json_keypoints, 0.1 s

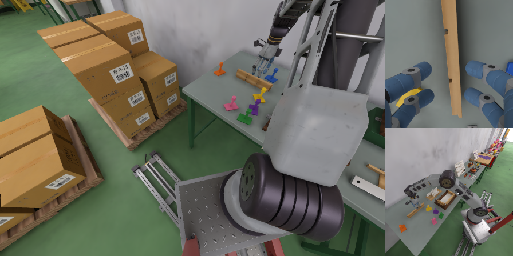R 866 -336 93, -1 0 -100, 51 -86 0, 38, tips 19 -27 147, 18 27 147, -18 27 147, -18 -27 147. Base. Camera 292 175 519, 54 -12 -83, -21 -98 0
{"arm": {"points": [867.3, -335.8, 212.5, 851.8, -311.2, 92.5, 881.2, -361.3, 92.5], "thumb": [18.5, -26.7, 146.8], "index": [18.4, 27.4, 146.9], "middle": [-18.4, 26.7, 147.0], "ring": [-18.4, -26.7, 146.6]}, "base": [0.0, 0.0, 0.000]}

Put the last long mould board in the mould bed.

{"arm": {"points": [883.6, -332.2, 198.2, 867.8, -307.3, 78.2, 900.0, -356.3, 78.2], "thumb": [18.5, -26.4, 146.7], "index": [18.4, 28.1, 146.8], "middle": [-18.4, 26.5, 147.0], "ring": [-18.4, -26.8, 146.5]}}
